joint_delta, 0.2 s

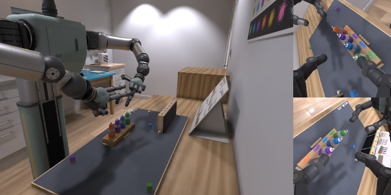R joints 91 64 -111 126 -25 16 97, 418 -65 187, 0 81 -58, 56 48 67, 46, tips 0 -33 145, 23 101 130, 0 31 147, -23 102 129. L joints 86 68 -108 124 -28 18 91, 421 94 169, 2 -81 -58, -56 48 -68, 53, tips 0 36 145, 23 -101 130, 0 -35 147, -23 -103 129. Torso joints 754. Base. Camera 815 -634 440, -36 89 -29, 92 38 2

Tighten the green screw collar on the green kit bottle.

R547425504516435430337499t500501500i500502499m500500500r500499500 L419540512457581594664501t500500500i500498498m500500500r500500500 B500500500
